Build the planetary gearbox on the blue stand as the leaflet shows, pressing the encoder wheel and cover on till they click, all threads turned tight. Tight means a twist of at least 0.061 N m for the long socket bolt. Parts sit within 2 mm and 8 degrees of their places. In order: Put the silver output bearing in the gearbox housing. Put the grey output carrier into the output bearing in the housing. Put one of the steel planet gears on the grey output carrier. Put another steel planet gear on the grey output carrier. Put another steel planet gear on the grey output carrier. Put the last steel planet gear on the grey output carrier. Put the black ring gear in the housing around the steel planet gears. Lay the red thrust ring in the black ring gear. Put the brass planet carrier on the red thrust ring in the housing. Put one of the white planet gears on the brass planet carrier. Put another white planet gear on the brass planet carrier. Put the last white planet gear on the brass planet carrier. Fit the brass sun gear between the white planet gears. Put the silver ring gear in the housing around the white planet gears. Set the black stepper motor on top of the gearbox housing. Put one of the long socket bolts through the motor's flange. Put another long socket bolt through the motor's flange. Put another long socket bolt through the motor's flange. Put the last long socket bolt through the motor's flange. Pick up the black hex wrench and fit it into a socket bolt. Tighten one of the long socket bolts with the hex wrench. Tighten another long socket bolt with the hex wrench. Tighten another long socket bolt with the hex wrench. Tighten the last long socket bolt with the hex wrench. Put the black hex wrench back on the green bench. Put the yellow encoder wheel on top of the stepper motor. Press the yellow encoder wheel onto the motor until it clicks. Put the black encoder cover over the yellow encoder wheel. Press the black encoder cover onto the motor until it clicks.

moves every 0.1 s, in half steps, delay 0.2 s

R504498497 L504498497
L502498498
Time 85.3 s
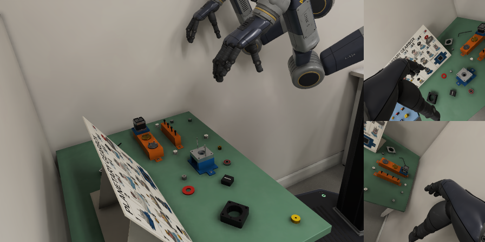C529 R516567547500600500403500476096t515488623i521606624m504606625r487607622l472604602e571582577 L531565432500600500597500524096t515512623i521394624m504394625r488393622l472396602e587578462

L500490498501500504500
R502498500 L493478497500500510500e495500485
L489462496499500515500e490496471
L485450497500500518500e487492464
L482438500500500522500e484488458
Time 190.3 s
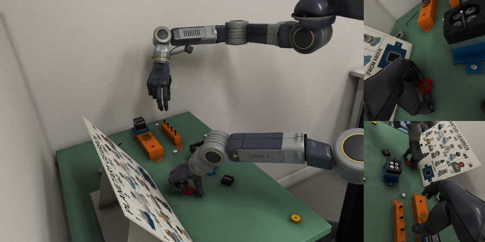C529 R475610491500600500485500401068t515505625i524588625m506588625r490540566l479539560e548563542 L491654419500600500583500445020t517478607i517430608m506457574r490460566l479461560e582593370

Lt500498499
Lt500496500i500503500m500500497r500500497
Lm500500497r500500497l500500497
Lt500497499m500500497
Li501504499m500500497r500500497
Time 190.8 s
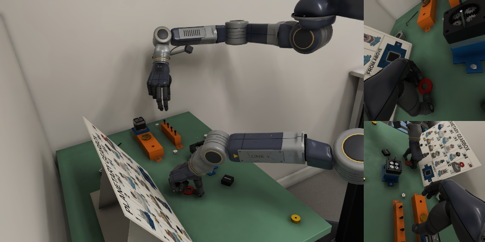C529 R475610491500600500486500401068t515505625i524588625m506588625r490540566l479539560e548563541 L491654419500600500583500445020t517478606i517430607m506457571r490460563l479461557e582593370

L504496499m500500497r500499498l500499498
L504486501
L507472505e496486491
L513460512500496502500i500504499m500499499r500499499l500499499e497482484
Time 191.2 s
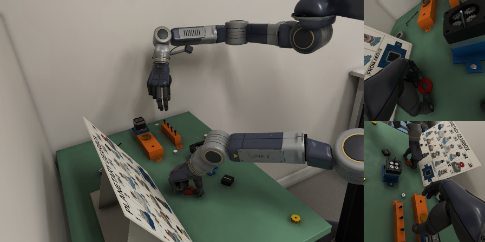C529 R475610491500600500486500401068t515505625i524588625m506588625r490540566l479539560e548563541 L491653419500600500583500445019t517477606i517430608m506456568r490460560l478461554e582593370

L521446524500492502500
L530432541500488500500
L537422552500482500500
L540418559500480500500
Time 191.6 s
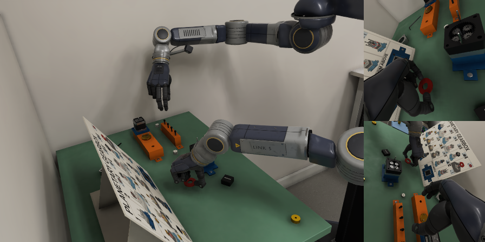C529 R475610491500600500486500401068t515505625i524588625m506588625r490540566l479539560e548563542 L493646422500600500585500447019t517477606i517430608m506456566r490458559l478459553e582590366

L538428570500480498500t500497500i501505499
L533446583500484498500t500498500i500503500e472468542
L522472583500488500500t500498501i500502501m500501509r500502508l501502507e474476552
L512502571500490500500t501496500i501504501e482490554
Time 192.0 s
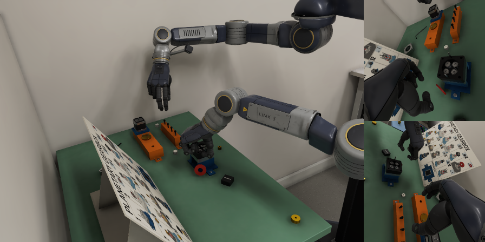C529 R475610491500600500486500401068t515505625i524588625m506588625r490540566l479539560e548563542 L501629435500600500592500460015t517475606i518434607m506456566r490458558l478459553e579585367

L505518546500492500500i501504501r500501506
L503514518t501496500i501505500
Lt500496500i500505500
Li500505500
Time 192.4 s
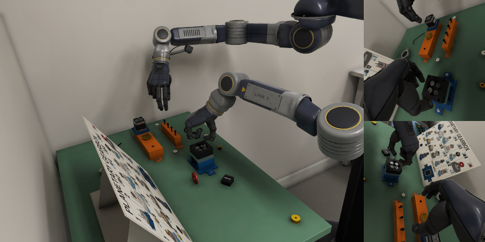C529 R475610491500600500485500401068t515505625i524588625m506588625r490540566l479539560e548563541 L504628450500600499594500467008t517471606i518439608m506457574r490460566l479461559e575582377

L504498499t500497500i500505500
Lt500497500i501505500
Lt500496500i501505499
Lt500498500i500501500
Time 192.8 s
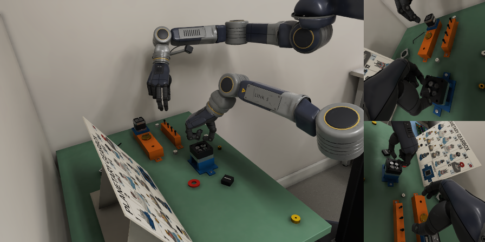C529 R475610491500600500486500401068t515505625i524588625m506588625r490540566l479539560e548563541 L504629450500600500595500467001t518467606i519445608m506457575r490460566l479461560e575582377

L500492492500502500500t500508501i498486500
L497480482500504500500t499517500i497479500
L488482462500508500500t497517501
L481496434500514500500t498511500i498487499
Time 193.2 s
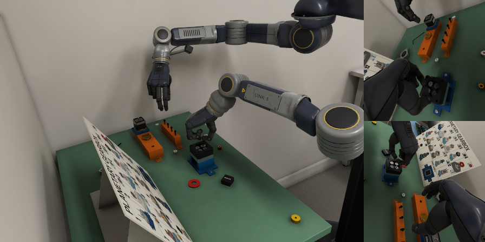C529 R475610491500600500485500401068t515505625i524588625m506588625r490540566l479539560e548563541 L504628450500600499594500467000t518466607i519444608m506457575r490460566l479461560e575582377

L477528423500518500500
L478562429502518500500
L483580444502518500500i500499500e519534484
L487582456500520502500e515530495
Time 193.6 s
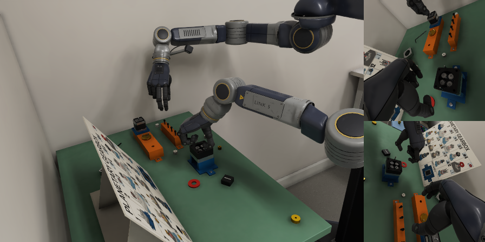C529 R475610491500600500485500401068t515505625i524588625m506588625r490540566l479539560e548563541 L499629438500600499591500458027t515483607i516424607m506457575r490460566l479461560e577583370

L491568467500516502500
L497546476500510502500
L500524488
hold
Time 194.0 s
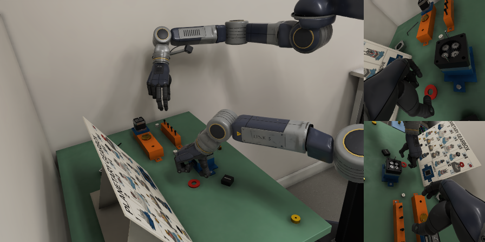C529 R475610491500600500486500401068t515505625i524588625m506588625r490540566l479539560e548563542 L496646428500600500584500446028t515483607i516423607m506457575r490460566l479461560e581590368

L502498500500500500500
hold
L504498499
L504506499
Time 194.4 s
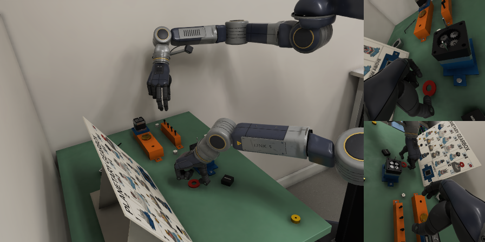C529 R475610491500600500486500401068t515505625i524588625m506588625r490540566l479539560e548563542 L495649426500600500583500445028t515483607i516423607m506457575r490460566l479461560e582592368

L504516499
L502520500
L502520500
L504514499
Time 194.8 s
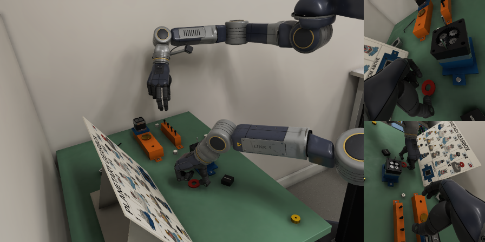C529 R475610491500600500486500401068t515505625i524588625m506588625r490540566l479539560e548563542 L496651426500600500583500445028t515483607i516423607m506457575r490460566l479461560e582592368

hold
hold
Lt501494499i500505500
hold
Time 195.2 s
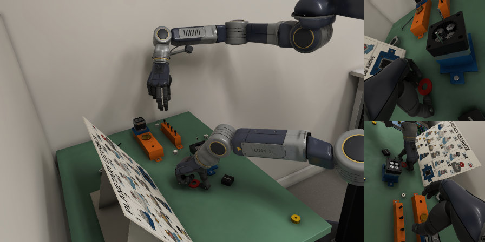C529 R475610491500600500486500401068t515505625i524588625m506588625r490540566l479539560e548563542 L496654426500600500583500445028t515483607i516423607m506457575r490460566l479461560e582594369

Lt501495500
Li501505500
hold
Lt500503500i500500501
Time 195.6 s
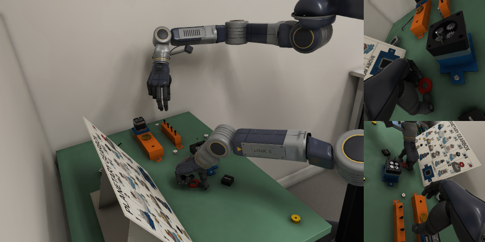C529 R475610491500600500485500401068t515505625i524588625m506588625r490540566l479539560e548563541 L495654426500600500583500445020t516477606i517428607m506457575r490460566l479461560e582594369

Lt500501499i500501499m500500498r500500499l500500499
Lt500499499i500502499m500500497r500500497l500500497
Lt500497499i500504499m500500497
Lm500500497r500500497l501500497
Lt500497500m500500497r500500497l501499498
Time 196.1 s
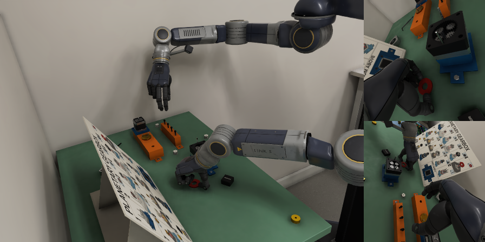C529 R475610491500600500486500401068t515505625i524588625m506588625r490540566l479539560e548563541 L496654426500600500583500445020t516479606i517430607m506456573r490460565l479461558e582594369

Lm500500497r500500497l501499498
Lm500500497l500499498
L502498500m500500497r500499498
L502490502
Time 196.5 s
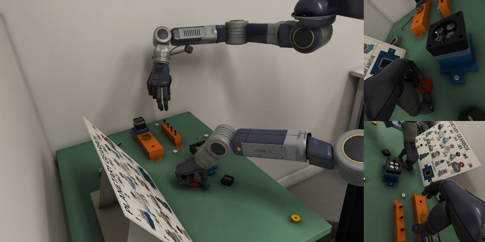C529 R475610491500600500486500401068t515505625i524588625m506588625r490540566l479539560e548563541 L496654426500600500583500445019t517478606i517430607m506456569r490460561l479460555e582594369

L505478503
L506462509500496500500t500497499i501504499m500499499r499499499l500499499
L509446517500492500500
L511428526500488500500e485468495
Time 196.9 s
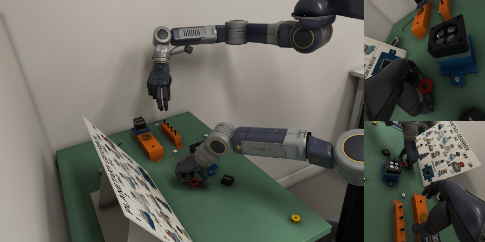C529 R475610491500600500485500401068t515505625i524588625m506588625r490540566l479539560e548563541 L496652426500600500583500445019t517477607i517430607m506456566r490459559l479460554e582593369

L515414536500484500500e480458500
L519410545500482500500e478458511
L521418555500482500500e476460523
L526444570500482500500
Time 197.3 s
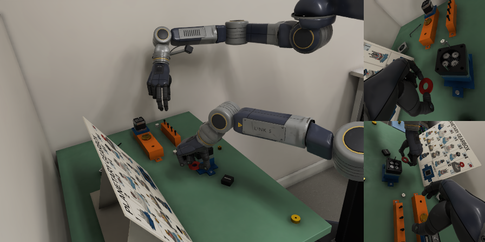C529 R475610491500600500486500401068t515505625i524588625m506588625r490540566l479539560e548563542 L497637432500600500588500452019t517477607i517430607m506455565r490459559l478459553e580587367

L527474576500484500500
L521504557500488500500
L514524530500492500500
L508530511
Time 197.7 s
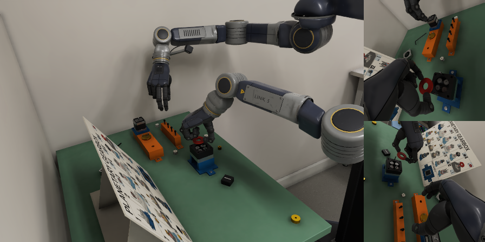C529 R475610491500600500485500401068t515505625i524588625m506588625r490540566l479539560e548563541 L502625446500600500593500464019t517477607i517430607m506455565r490459559l478459553e575581374

L504526501
L504522499
L504518499
L502510500
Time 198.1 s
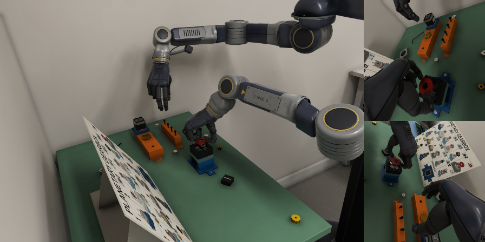C529 R475610491500600500485500401068t515505625i524588625m506588625r490540566l479539560e548563541 L504631450500600500595500468019t517477607i517430607m506455565r490459559l478459553e575583378

hold
hold
hold
L504504497496500501500
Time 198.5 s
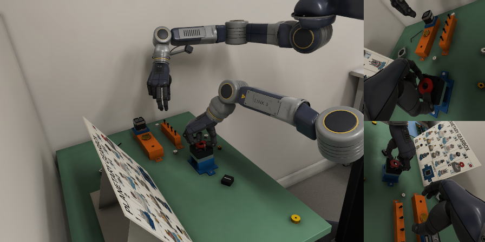C529 R475610491500600500486500401068t515505625i524588625m506588625r490540566l479539560e548563541 L504633450500600500595500468019t517477607i517430607m506455565r490459559l478459553e576585378

L504510497492500502500
L502510500
L502506500498500500500
hold
hold
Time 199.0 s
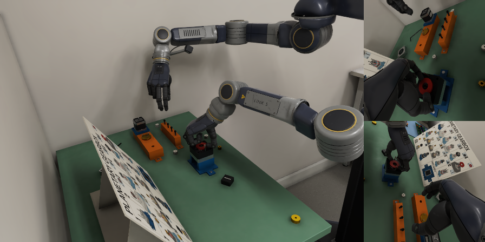C529 R475610491500600500486500401068t515505625i524588625m506588625r490540566l479539560e548563541 L504635450499600496595499468019t517477607i517430607m506455565r490459559l478459553e576585379

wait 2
Lt500498499i500502499
Lt500499500i500501500
Lt500502500i500498500
Lt500504500i500497500
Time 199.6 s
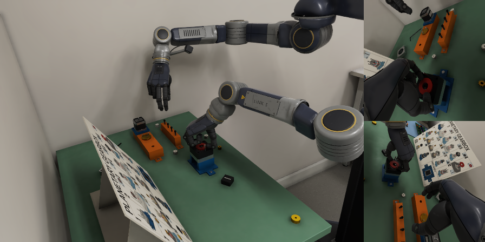C529 R475610491500600500486500401068t515505625i524588625m506588625r490540566l479539560e548563541 L504635450499600496595499468019t517477607i517430607m506455565r490459559l478459553e576585379

Lt499505500i499495500
hold
Li499496500
hold
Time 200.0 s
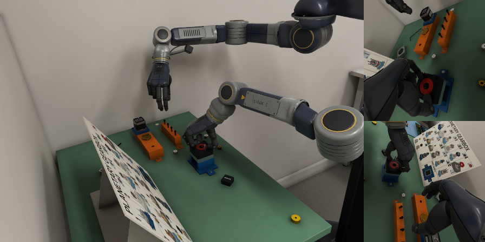C529 R475610491500600500486500401068t515505625i524588625m506588625r490540566l479539560e548563541 L504635450499600496595499468025t516481607i517427607m506455565r490459559l478459553e576585379

hold
Li500498501
hold
Li501499501
hold
L504494499
L504486499
L502478500m500500502r500500502l500501501
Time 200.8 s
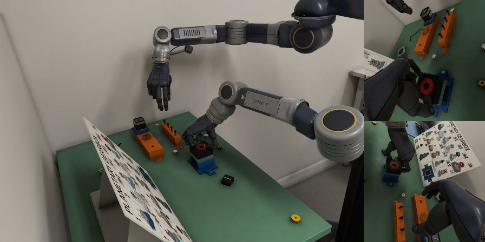C529 R475610491500600500486500401068t515505625i524588625m506588625r490540566l479539560e548563541 L504635450499600496595499468028t516482607i517424607m506455565r490459559l478459553e576585379

L502474498i499501500m500501505l501502503e494482499
L504480497m500500506l500501502
Lm500500505r500500502l500500502
L502498500m500500504r500500502l500500502
